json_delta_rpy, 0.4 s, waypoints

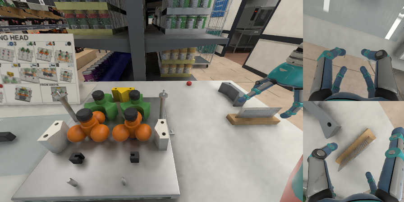R 186 -510 912, -1 1 -100, -87 49 1, 99, tips 0 -56 123, 96 0 108, 0 57 123, -94 0 110. L 382 340 911, 1 -1 -100, 58 -82 1, 54, tips 0 33 123, 33 0 123, 0 -34 123, -33 0 123. Base. Head -30 38. Camera 151 -43 1124, 68 -39 -62, -50 -87 0

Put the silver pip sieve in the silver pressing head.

{"right": {"position": {"x": 0.7, "y": -0.4, "z": -23.2}, "rotation": {"roll": 0.0, "pitch": 0.0, "yaw": -0.5}, "grip": 0.58, "thumb": {"thumb_x": 0.0, "thumb_y": 9.8, "thumb_z": 0.0}, "index": {"index_x": 0.8, "index_y": 0.0, "index_z": 0.1}, "middle": {"middle_x": 0.0, "middle_y": -17.9, "middle_z": 0.0}, "ring": {"ring_x": -1.0, "ring_y": 0.0, "ring_z": -0.9}}, "left": {"position": {"x": 0.4, "y": 0.1, "z": -0.2}, "thumb": {"thumb_x": 0.0, "thumb_y": 0.1, "thumb_z": 0.0}, "index": {"index_x": -0.7, "index_y": 0.0, "index_z": -0.1}, "middle": {"middle_x": 0.0, "middle_y": -0.1, "middle_z": 0.0}, "ring": {"ring_x": 0.7, "ring_y": 0.0, "ring_z": -0.1}}, "base": {"forward": -0.1, "left": 0.0, "turn_left": 0.0}}
